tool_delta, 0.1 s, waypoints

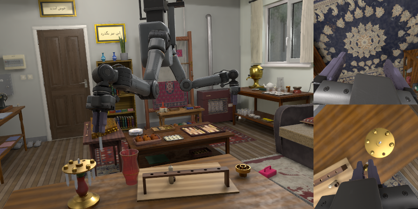R -225 232 886, -10 93 -36, -96 0 27, 14. L 560 345 1880, 0 100 0, -13 0 -99, 94. Base. Camera 1340, -1 17 99, 100 6 0

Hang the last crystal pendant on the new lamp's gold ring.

R511564521500500502486 L500499500 B500500500
